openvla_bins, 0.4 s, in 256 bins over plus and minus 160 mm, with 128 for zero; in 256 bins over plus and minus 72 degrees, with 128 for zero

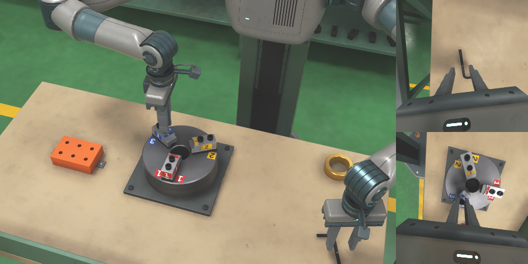R -89 -20 1347, 1 66 75, -23 73 -65, 16. L 350 275 1217, 1 67 75, -100 2 0, 44. Base. Camera 1137, -1 -67 -75

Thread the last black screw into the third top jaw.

128 131 132 128 158 162 0 128 128 128 128 128 128 87 128 128 128
